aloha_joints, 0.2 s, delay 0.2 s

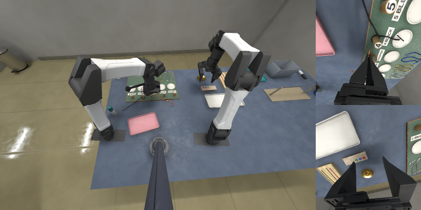R joints 0 28 70 84 88 0, 401 -292 110, -5 4 -100, 0 100 4, 75. L joints 44 13 103 56 90 -41, 315 92 57, 11 -10 -99, 99 9 10, 3. Camera -93 3 620, 51 2 -86, 4 -100 0
[0.774, 0.221, 1.790, 0.983, 1.574, -0.709, 0.04, 0.005, 0.491, 1.227, 1.469, 1.534, 0.005, 1.00]

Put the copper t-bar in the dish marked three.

[0.883, 0.371, 1.602, 1.110, 1.574, -0.809, 0.00, 0.005, 0.491, 1.227, 1.469, 1.534, 0.005, 1.00]
